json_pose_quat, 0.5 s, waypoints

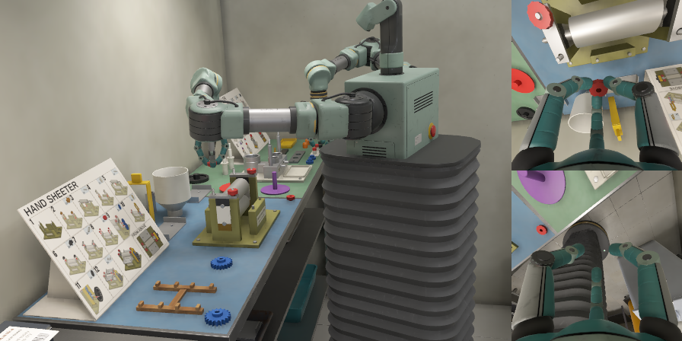R 375 -209 171, -1 -1 -100, -69 -72 1, 42, tips 0 -29 147, 25 14 147, -25 14 146. L 501 238 206, 1 0 -100, -63 78 -1, 21, tips 0 20 146, 13 -8 146, -18 -10 146. Base. Camera -611 1556 669, 56 -78 -28, -82 -57 -7
{"right": {"position": [0.375, -0.209, 0.171], "rotation": [0.004, 0.928, -0.372, -0.002], "gripper": 0.042, "thumb": [0.000, -0.029, 0.147], "index": [0.025, 0.014, 0.147], "middle": [-0.025, 0.014, 0.146]}, "left": {"position": [0.501, 0.238, 0.206], "rotation": [0.004, -0.331, 0.943, -0.001], "gripper": 0.021, "thumb": [0.000, 0.020, 0.146], "index": [0.013, -0.008, 0.146], "middle": [-0.018, -0.010, 0.146]}, "base": [0.000, 0.000, 0.000]}

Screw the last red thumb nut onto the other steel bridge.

{"right": {"position": [0.390, -0.140, 0.124], "rotation": [0.000, 0.998, -0.056, 0.000], "index": [0.026, 0.015, 0.147]}, "left": {"position": [0.397, 0.320, 0.261], "rotation": [0.000, -0.332, 0.943, 0.001], "gripper": 0.007, "thumb": [0.000, 0.008, 0.141], "index": [-0.001, 0.000, 0.137], "middle": [-0.002, 0.000, 0.137]}}
